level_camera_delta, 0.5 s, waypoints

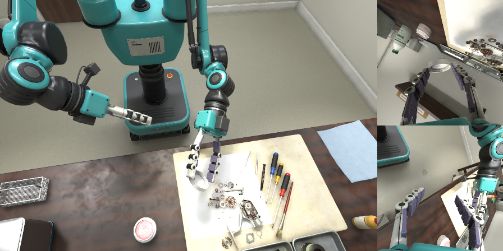R -127 477 290, 61 77 20, 75 -48 -45, 80. L 57 508 145, -21 30 -93, 77 64 3, 59. Camera 1436, 4 87 49, 100 -4 0

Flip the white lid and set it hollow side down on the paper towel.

R580476478541523466500 L512467587478510552495
